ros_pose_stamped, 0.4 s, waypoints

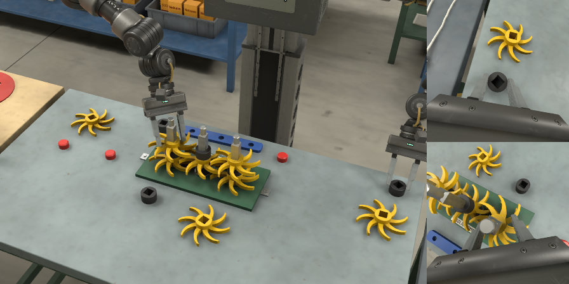R 557 -110 949, 39 32 -87, 63 -78 -1, 57. L 437 495 880, 61 -3 -79, -5 -100 0, 40. Base. Camera 1608 386 1932, -72 -25 -65, -34 94 1
right_pose: {position: {x: 0.5570, y: -0.1100, z: 0.9490}, orientation: {x: -0.911, y: -0.321, z: -0.244, w: 0.089}}
right_gripper: {position: 0.0569}
left_pose: {position: {x: 0.4373, y: 0.4955, z: 0.8804}, orientation: {x: 0.946, y: -0.026, z: 0.324, w: 0.007}}
left_gripper: {position: 0.0403}
base: {forward: 0.0000, left: 0.0000, turn_left: 0.000}

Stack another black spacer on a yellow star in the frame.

right_pose: {position: {x: 0.5534, y: -0.1112, z: 0.9539}, orientation: {x: -0.908, y: -0.329, z: -0.242, w: 0.091}}
left_pose: {position: {x: 0.4377, y: 0.4932, z: 0.8882}, orientation: {x: 0.946, y: -0.027, z: 0.324, w: 0.006}}
left_gripper: {position: 0.0307}
base: {forward: -0.0002, left: 0.0000, turn_left: 0.000}
